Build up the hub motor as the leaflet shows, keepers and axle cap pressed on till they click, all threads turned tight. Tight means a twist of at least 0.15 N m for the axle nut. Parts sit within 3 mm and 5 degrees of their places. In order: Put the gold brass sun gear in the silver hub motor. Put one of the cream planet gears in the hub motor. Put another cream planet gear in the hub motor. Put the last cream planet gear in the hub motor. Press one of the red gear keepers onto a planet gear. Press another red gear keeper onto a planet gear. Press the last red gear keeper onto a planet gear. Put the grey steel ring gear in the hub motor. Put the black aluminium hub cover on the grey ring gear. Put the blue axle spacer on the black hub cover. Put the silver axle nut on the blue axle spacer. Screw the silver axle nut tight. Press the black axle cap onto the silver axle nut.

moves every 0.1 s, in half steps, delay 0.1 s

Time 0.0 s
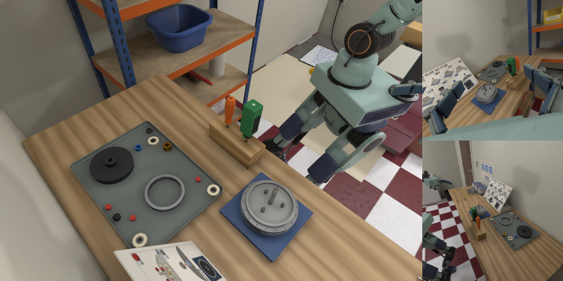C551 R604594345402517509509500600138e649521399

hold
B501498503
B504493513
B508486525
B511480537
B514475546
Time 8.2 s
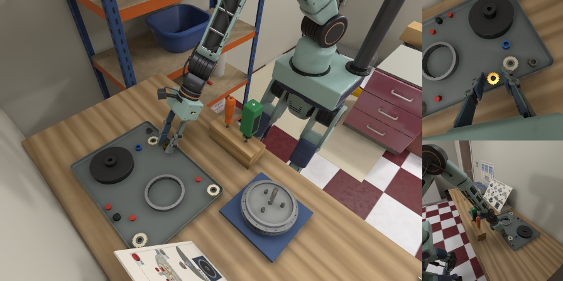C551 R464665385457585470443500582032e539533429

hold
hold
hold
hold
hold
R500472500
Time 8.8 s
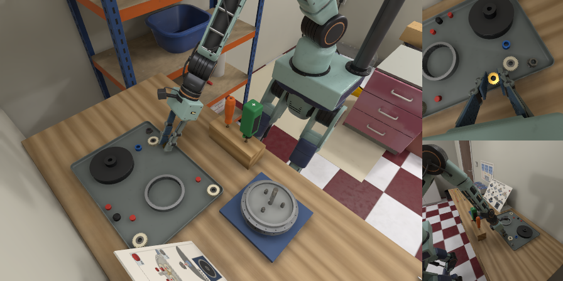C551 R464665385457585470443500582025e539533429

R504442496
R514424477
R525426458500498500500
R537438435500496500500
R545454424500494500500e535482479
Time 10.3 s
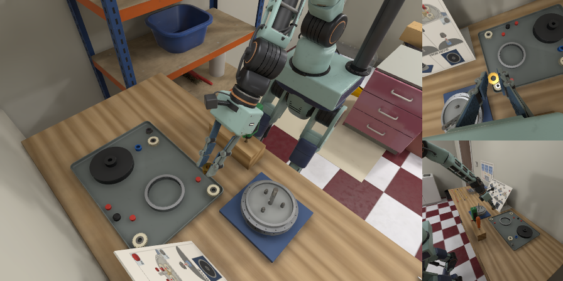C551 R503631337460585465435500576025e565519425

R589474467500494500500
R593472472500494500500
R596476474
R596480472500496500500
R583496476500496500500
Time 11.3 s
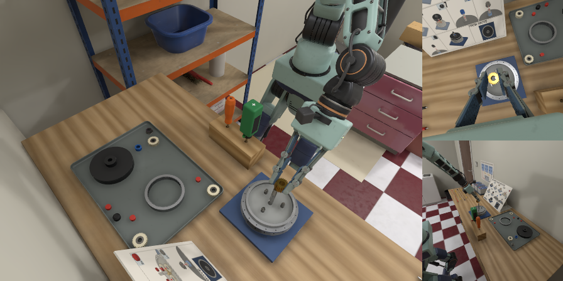C551 R542629325462585464431500572025e578517421

hold
R500500500
R496502501
R492504503
R490504501
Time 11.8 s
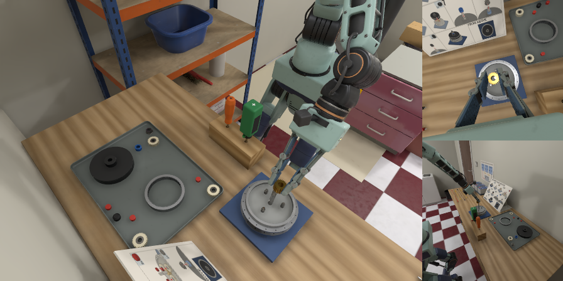C551 R541630325462585463431500572025e577518421

R494506500
R497510500
R500512500
R500510500
R500510500
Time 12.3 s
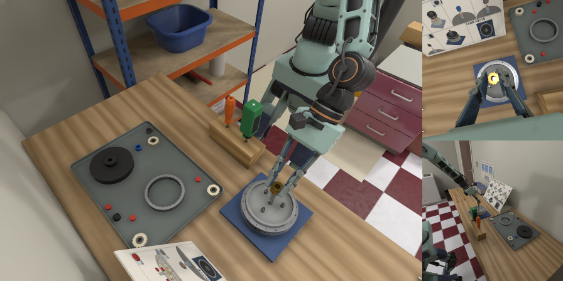C551 R540633325462585463430500572025e577518419

R500512500
R500512500
R500510500
R500510500
R500512500
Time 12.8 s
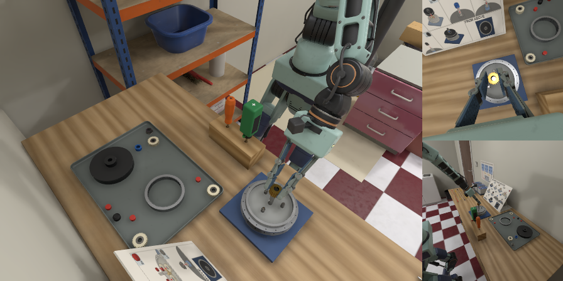C551 R540636325462585463431500572025e576519417

R500512500
R500510500
R500514500
R500500500
hold
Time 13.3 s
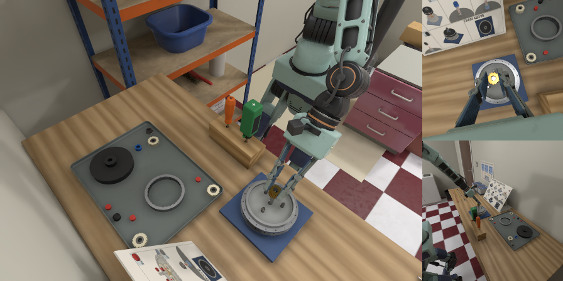C551 R540637325462585463430500572025e576519417

hold
hold
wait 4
R501502501
R501506501
R500510500
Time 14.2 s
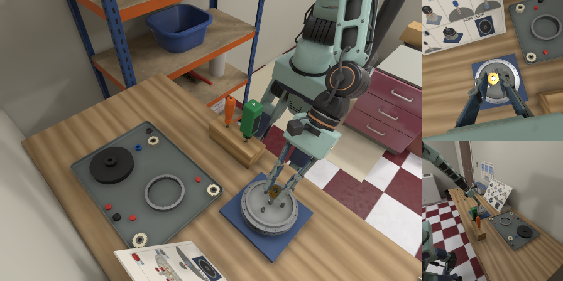C551 R540637325462585463431500572025e576520417

R500512500
R500512500
R500510500
R500510500
R500510500
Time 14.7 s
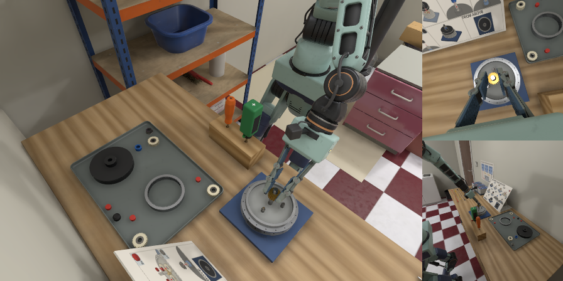C551 R540640325462585463430500572025e576521415

R500510500
R500510500
R500512500
R500512500
R500510500
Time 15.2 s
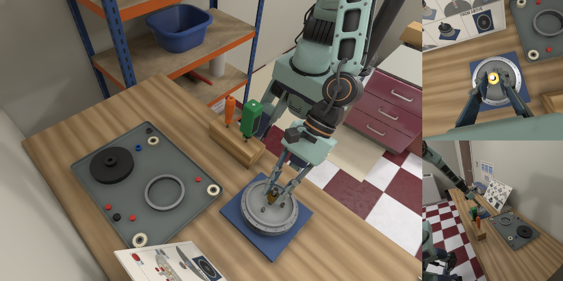C551 R540643325462585463430500572025e576522413

R500510500
R501510499
R501512499
R500510500
R500512500
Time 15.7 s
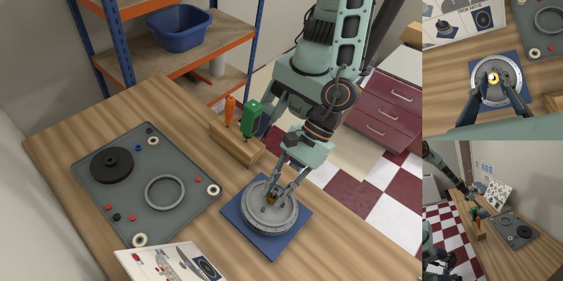C551 R540646325462585464430500572025e576523411

R500512500
R501512499
R501510499
R500510500
R500510500
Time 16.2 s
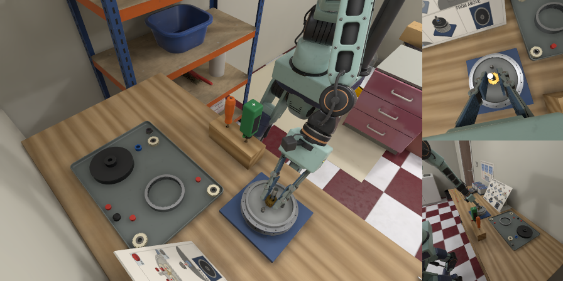C551 R540649325462585464430500572025e576524408

R500508500
R500500500
hold
hold
hold
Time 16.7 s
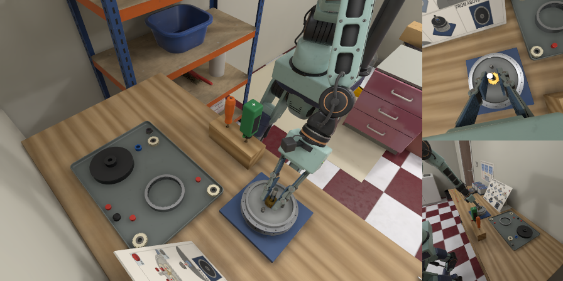C551 R540650325462585463430500572025e576524408

hold
hold
R500500500500500500510
R500500500500500500507
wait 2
R500492500
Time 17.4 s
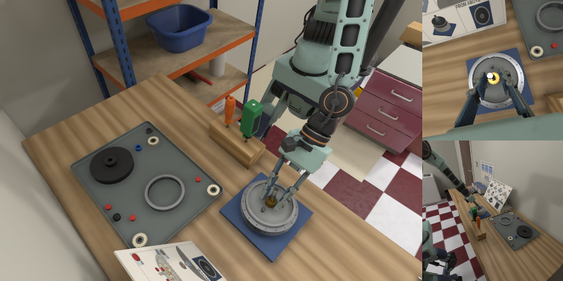C551 R540650325462585463430500572033e576524408

R500466500
R499436499
R497412500
R484410501500500500500
R452428503499500501500
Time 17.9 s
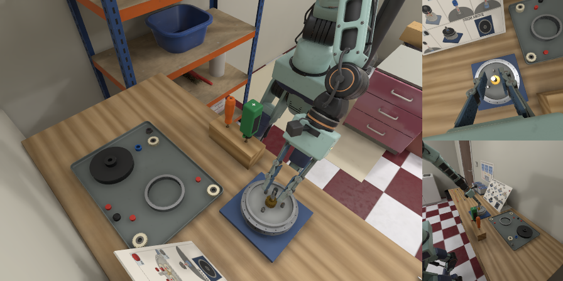C551 R539632325462585463431500572033e576518420

R422458504499500501519
R402488504497498503500
R398514503496498504500
R397526501496498504500
R398528497496498504500
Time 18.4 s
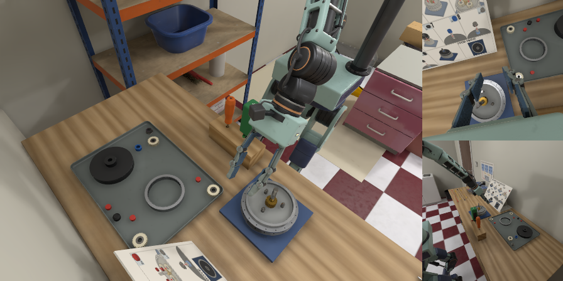C551 R513630326460583461430500571052e567520421

R397528493496500504500
R397526484494500506500
R400526476493498504500
R401526472494498506500
R404526466494498506500
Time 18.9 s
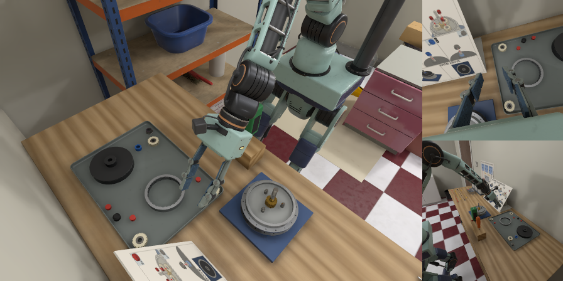C551 R485637322458580457429500570052e550531416

R407530460496498504500
R408534459496498504500
R415540458493498504500
R426550460
R443556469496500504500
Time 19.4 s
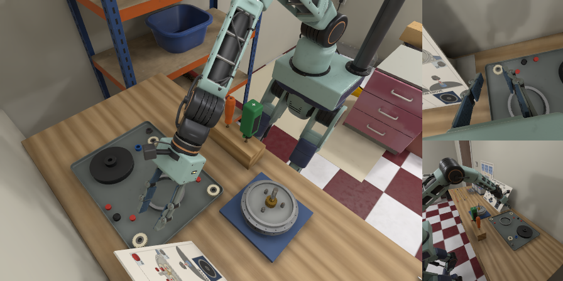C551 R461648312456577454428500569052e532551410

R467550479
R487536487
R497518494
hold
hold
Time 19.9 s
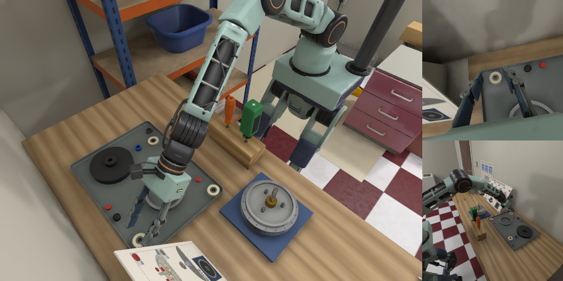C551 R456656309455576453428500569052e530559406

R501500499
hold
R496510496
R490524493
R489536492
